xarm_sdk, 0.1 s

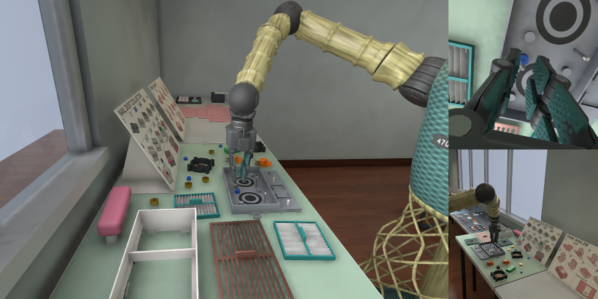R 663 -180 74, 0 0 -100, -100 0 0, 18. Base. Camera 797 507 426, -12 -92 -36, -99 11 4
arm.set_servo_cartesian([662.6, -180.1, 73.9, 179.9, 0.2, -89.9])
arm.set_gripper_position(136)
base.move(0.0, 0.0, 0.0)

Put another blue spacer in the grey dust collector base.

arm.set_servo_cartesian([664.8, -182.4, 82.6, 179.9, 0.2, -89.9])
arm.set_gripper_position(196)
